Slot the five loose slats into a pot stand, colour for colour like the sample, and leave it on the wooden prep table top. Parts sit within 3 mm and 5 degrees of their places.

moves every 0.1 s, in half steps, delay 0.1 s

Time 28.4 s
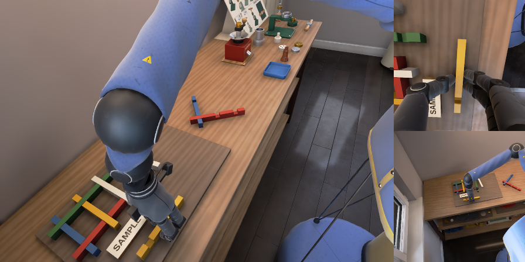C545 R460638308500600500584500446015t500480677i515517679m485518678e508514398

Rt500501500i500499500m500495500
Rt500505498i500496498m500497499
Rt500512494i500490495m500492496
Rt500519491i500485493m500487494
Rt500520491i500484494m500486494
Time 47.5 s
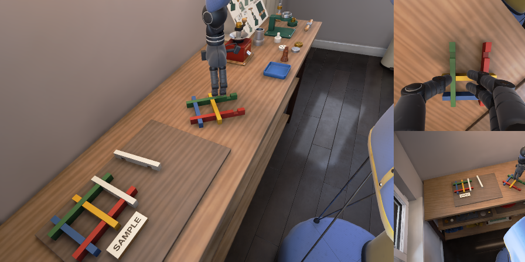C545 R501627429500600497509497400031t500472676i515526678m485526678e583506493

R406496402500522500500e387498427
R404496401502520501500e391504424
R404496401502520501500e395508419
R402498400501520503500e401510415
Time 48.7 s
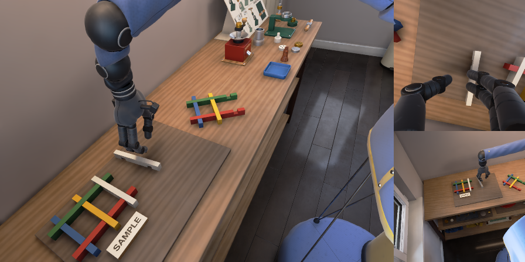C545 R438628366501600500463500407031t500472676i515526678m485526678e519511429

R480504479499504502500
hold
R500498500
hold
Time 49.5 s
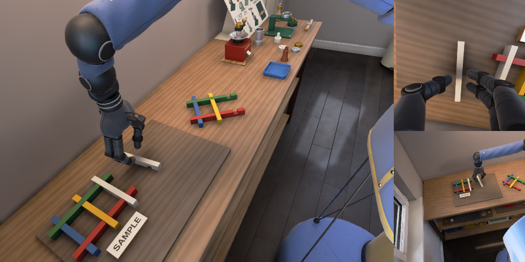C545 R433630361500600500461500408031t500472676i515526678m485526678e517513426

R501532498
R503526497
R503518499
hold
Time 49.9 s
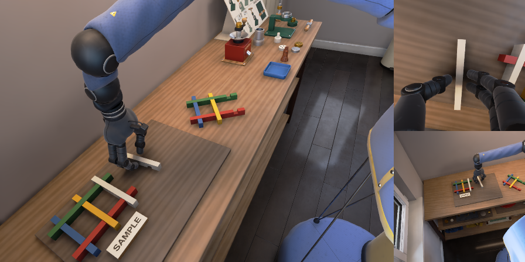C545 R433637362500600501461501408031t500472676i515526678m485526678e515518426

R501500498
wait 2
Rt500504500i500495500m500496500
hold
Rm500496500
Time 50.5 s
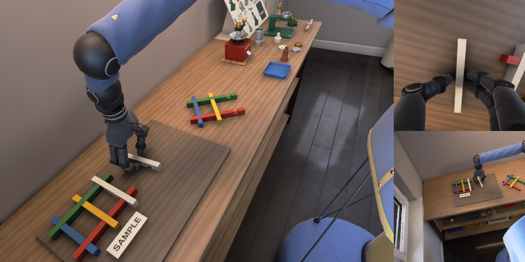C545 R433638362500600500461500408027t500474676i515524678m485524678e515518426

Rt500504500i500495500m500496500
Ri500495500m500496500
Rt500504500i500495500m500496500
Rt500504500i500495500m500496500
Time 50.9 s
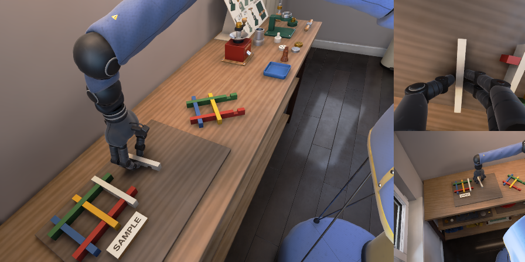C545 R433638362500600500461500408018t500479676i515518678m485520678e515518426

Ri500495500m500496500
Rt500499500i500500499m500496500
Rt500499500i500499499m500501500
Rt500507498i500494498m500496499
Rt500516494i500489496m500491496
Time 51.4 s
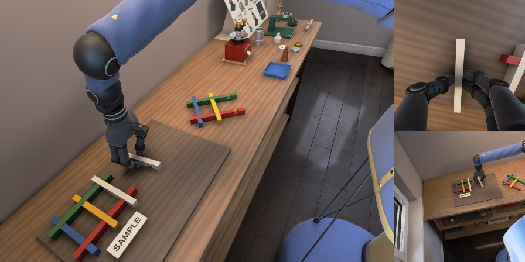C545 R433638362500600500461500408015t500479676i515516678m485517678e515518426

Rt500520491i500485494m500486494
Rt500518492
Ri500485494
Rm500486495
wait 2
R501486496
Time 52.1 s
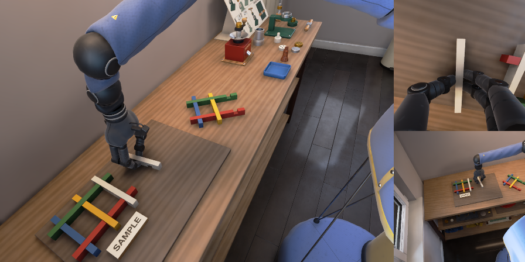C545 R433638362500600500461500408010t500483676i515515678m485516678e515518426

R501470496
R503452499e508474497
R507442503500502500500e513466501
R521452513500506500500
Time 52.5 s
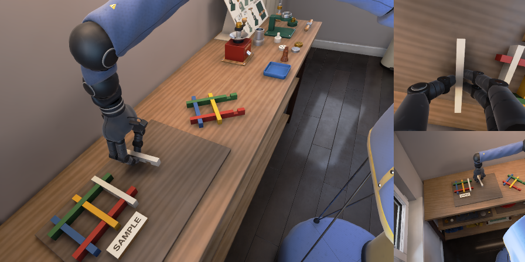C545 R434630362500600500460500408010t500483676i515515678m485516678e518512427

R539476526500512500500e523486539
R564492545500522500500e540472557
R583496561500530500500e553472577
R597498569499534502500e562490598
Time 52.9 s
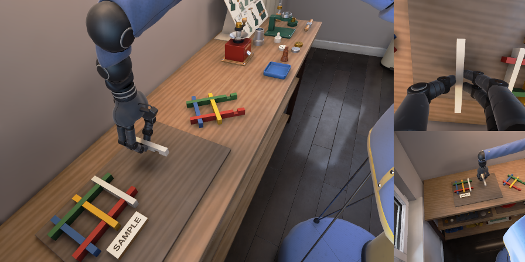C545 R444627370499600501449500414010t500483676i515515678m485516678e523508435

R602498573497536501500e567504607
R603498576498536499500e571508602
R601498575499536497500e573508596
R601498575499534497500e578510591
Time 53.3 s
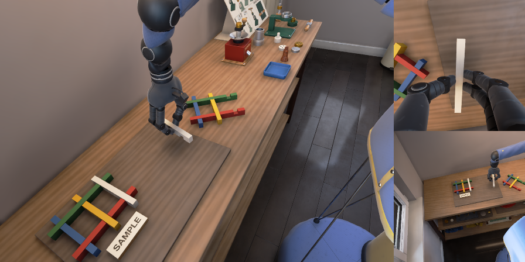C545 R465627386497600500428498430010t500483676i515515678m485516678e538506457

R601498575500534500500e585512590
R603498576500536500500e591514586
R604498574499536497500e593514580
R603498576499536497500e600516579
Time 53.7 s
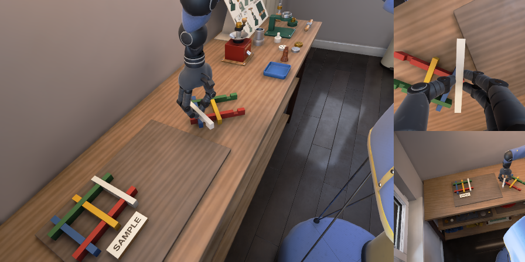C545 R487627403496600500413497451010t500483676i515515678m485516678e557508477

R601500575498536499500e607514573
R595504570500534500500e605490555
R589508564501530498500e594492544
R567516548501524498500e569512536
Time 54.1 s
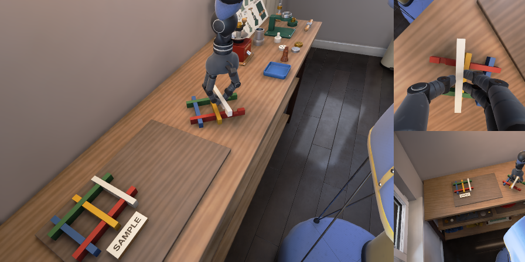C545 R511628421496600500403496478010t500483676i515515678m485516678e585508494

R543526532499516497500e546528531
R522524515501508498500e520524519
R507514503e505514509
Re501504503
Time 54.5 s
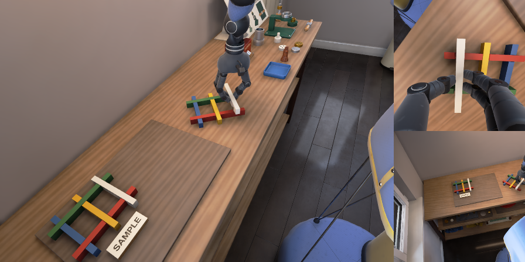C545 R517633425496600500401496486010t500483676i515515678m485516678e591512498

hold
hold
hold
R501498498
R503500497
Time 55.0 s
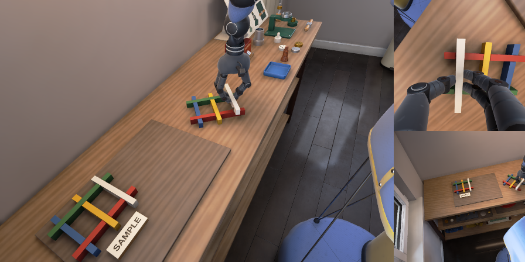C545 R517633425496600500401496485010t500483676i515515678m485516678e591512498

R505504498498500499500
R505506498
R503508499
R501508498i500486495m500485494
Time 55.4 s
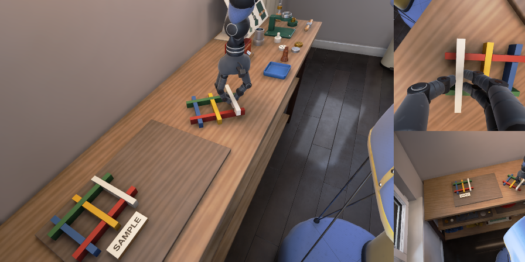C545 R518635425497600499401497485010t500483676i515515678m485516678e591513499

R501510496
R501510496
R501508498
R501508498
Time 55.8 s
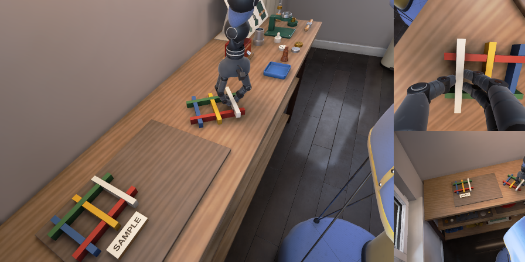C545 R517637425497600499401497485010t500483676i515515678m485515678e590514499

R503508499
R503508499
R501508498
R501508498
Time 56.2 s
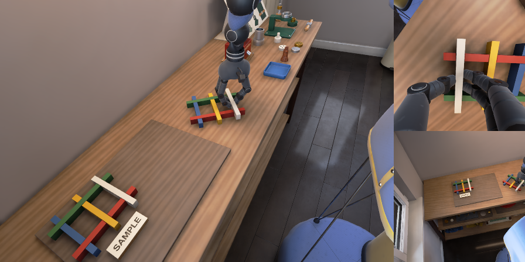C545 R518640426497600499401497485010t500483676i515515678m485516678e590516499

R501508496e496502499
Re498500499
R501500496
hold
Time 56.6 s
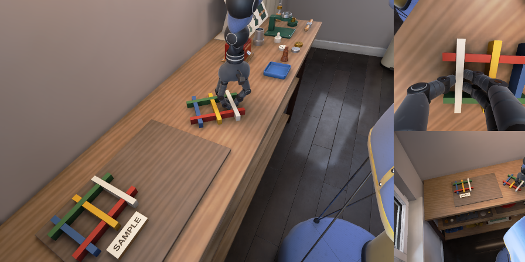C545 R518641426497600500401497486010t500483676i515515678m485515677e589516499

hold
R501498498
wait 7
Rt500512496i500490497m500490496
Rt500503499i500497499m500497499
R501500496t500499500i500501500m500501500
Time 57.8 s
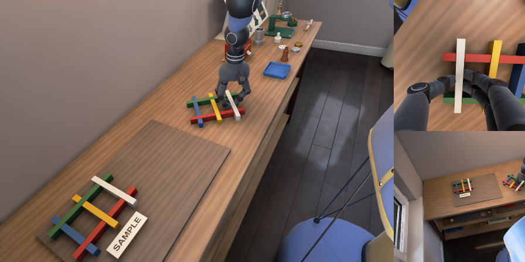C545 R518641426497600499401497485011t500482676i515515678m485516678e589516499

Rt500498500i500502500m500502500
Rt500497500i500503500m500503500
Rt500496500i500505500m500505500
Rt500492500i500509500m500508500
Rt500494500
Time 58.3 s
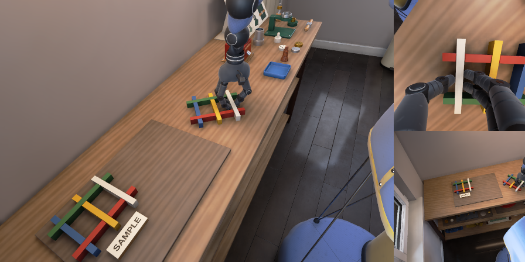C545 R518642426497600499401497485018t500478676i515519678m485519678e589516499

hold
hold
hold
hold
R501484498
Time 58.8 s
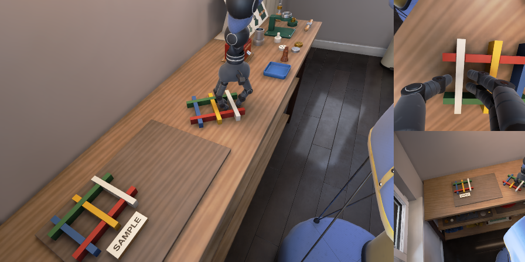C545 R518641426497600499401497485031t500473676i515526678m485526678e589516499

R501466498
R501440498
R501420498502500501500e526460495
R496410499504500506500e531454493
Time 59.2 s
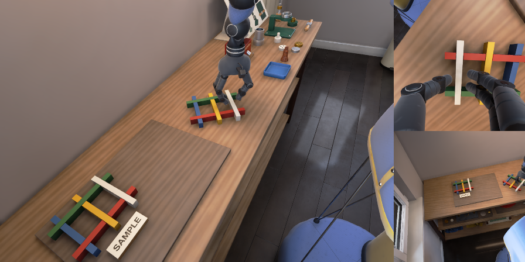C545 R517630426496600500401496485031t500473676i515526678m485526678e593510499

R488410502507500514500e538458498
R480410507511502526500e545466501
R472412510516502535500e548470504
R468418511520500542500e544478503
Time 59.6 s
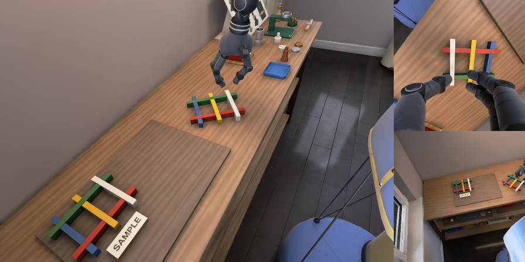C545 R514614427482598506402483486031t500473676i515526678m485526678e599503498

R465430512521500545500e539486505
R462456513521500545500e524502510
R462484513521500545500e506518511
R462498513520500547500e496528511
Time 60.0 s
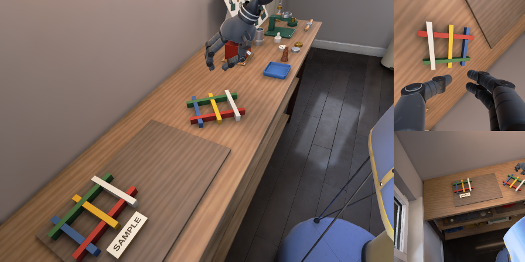C545 R505602431452586519412456481031t500472676i515526678m485526678e606499498

R465502512520500547500
R470502510518502542500
R476502506514502534500
R486502503511500522500
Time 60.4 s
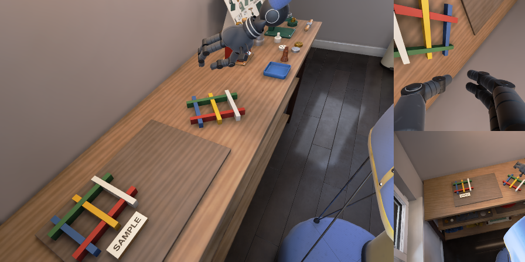C545 R497601434429564529430434474031t500472676i515526678m485526678e602504499

R494500500506500511500
R499498497502500505500
hold
hold
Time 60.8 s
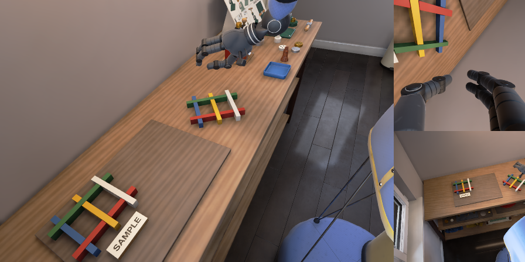C545 R495602435424557531435429472031t500472676i515526678m485526678e598506499

hold
hold
hold
hold
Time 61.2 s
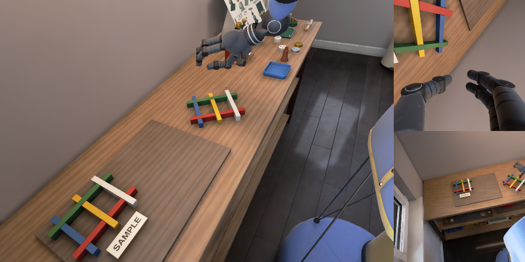C545 R495602435424557531435429472031t500472676i515526678m485526678e598506499

hold
hold
hold
hold
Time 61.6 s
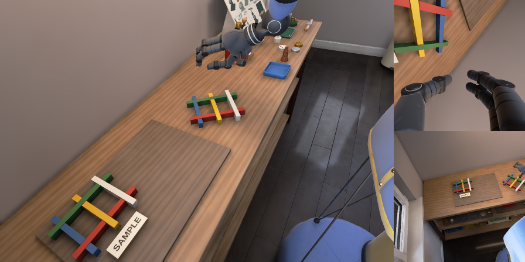C545 R495602435424558531435429472031t500472676i515526678m485526678e598506499

done
